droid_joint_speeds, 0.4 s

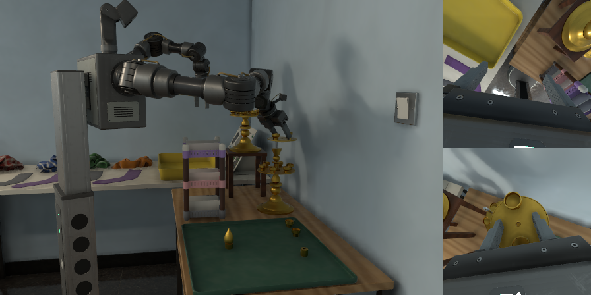R joints 75 56 -66 104 -67 -26 114, 639 -359 344, 63 12 -77, 20 -98 0, 58. L joints 124 22 -125 84 -72 33 148, 588 243 438, 0 0 -100, 0 -100 0, 110. Torso joints 845. Base. Camera -354 -1553 545, 50 85 -16, 86 -51 0

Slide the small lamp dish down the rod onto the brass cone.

[0.14, -0.36, 0.02, -0.29, -0.07, 0.18, -0.28, 0.43, 0.00, 0.00, 0.00, 0.00, 0.00, 0.00, 0.00, 0.00, 0.000, 0.000, 0.000, 0.000]
